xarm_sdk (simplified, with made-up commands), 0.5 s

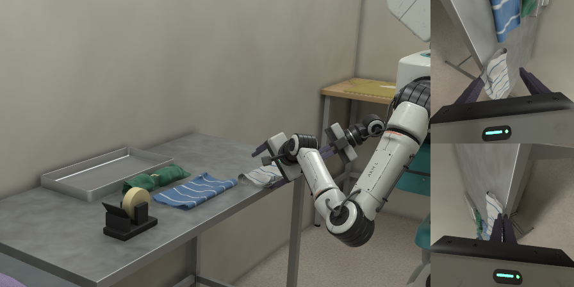R 475 -106 838, 69 49 -53, -62 1 -79, 4. L 507 90 869, 67 -51 -53, 61 -2 79, 98. Base. Camera -282 1628 1446, 51 -81 -28, -84 -54 3
right.set_servo_cartesian([475.3, -105.6, 838.3, -124.0, 18.2, -66.6])
right.set_gripper_position(24)
left.set_servo_cartesian([507.2, 89.6, 869.0, 123.9, 17.6, 64.2])
left.set_gripper_position(652)
base.move(0.0, 0.0, 0.0)

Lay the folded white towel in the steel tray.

right.set_servo_cartesian([475.3, -105.6, 837.6, -124.2, 18.2, -66.7])
right.set_gripper_position(13)
left.set_servo_cartesian([503.5, 89.4, 865.4, 123.9, 17.6, 64.2])
left.set_gripper_position(592)
base.move(0.2, 0.0, 0.0)
